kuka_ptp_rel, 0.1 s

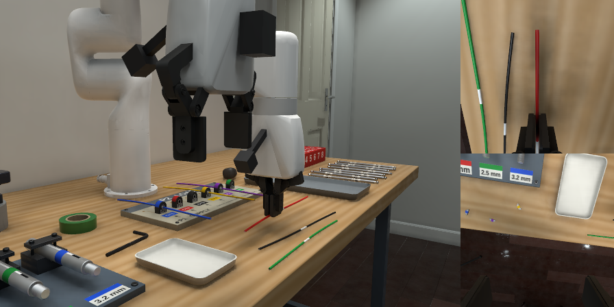R joints 27 13 8 107 -2 59 -145, 500 -38 987, 0 0 -100, 0 100 0, 89. L joints 63 11 -49 142 16 32 -96, 457 241 851, 1 0 -100, -99 12 -1, 3. Camera 686 -372 1033, -45 88 -15, 89 45 0

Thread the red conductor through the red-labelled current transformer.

L: PTP_REL {A1 2.29, A2 -1.91, A3 -1.78, A4 0.94, A5 -3.27, A6 -0.08, A7 12.89}
L: GRIP(6.1)
